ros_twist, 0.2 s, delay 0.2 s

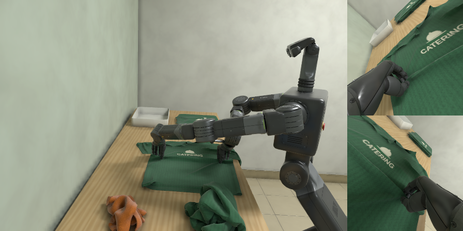R 356 -1 16, 2 -2 -100, 61 -79 3, 0, tips 17 44 121, 20 60 125, 4 58 125, -12 55 122, -28 56 109. L 649 161 16, 2 -2 -100, -55 83 -2, 0, tips 17 -45 121, 21 -60 125, 5 -58 125, -13 -54 122, -28 -56 110. Base. Camera -106 1280 678, 50 -82 -29, -84 -53 5

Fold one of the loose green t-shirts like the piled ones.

right_twist: {linear: {x: 0.001, y: -0.001, z: 0.100}, angular: {x: 0.00, y: 0.00, z: 0.00}}
right_gripper: {position: 0.000}
right_thumb: {thumb_x: 0.000, thumb_y: 0.000, thumb_z: 0.000}
right_index: {index_x: -0.002, index_y: -0.008, index_z: -0.003}
right_middle: {middle_x: 0.000, middle_y: 0.000, middle_z: 0.000}
right_ring: {ring_x: 0.000, ring_y: 0.000, ring_z: 0.000}
right_little: {little_x: 0.000, little_y: 0.000, little_z: 0.000}
left_twist: {linear: {x: 0.009, y: 0.003, z: 0.101}, angular: {x: 0.00, y: 0.00, z: 0.00}}
left_gripper: {position: 0.000}
left_thumb: {thumb_x: 0.000, thumb_y: 0.000, thumb_z: 0.000}
left_index: {index_x: 0.000, index_y: 0.000, index_z: 0.000}
left_middle: {middle_x: 0.000, middle_y: 0.007, middle_z: -0.004}
left_ring: {ring_x: 0.000, ring_y: 0.000, ring_z: 0.000}
left_little: {little_x: 0.000, little_y: 0.000, little_z: 0.000}
cmd_vel: {linear: {x: 0.000, y: 0.000}, angular: {z: 0.00}}
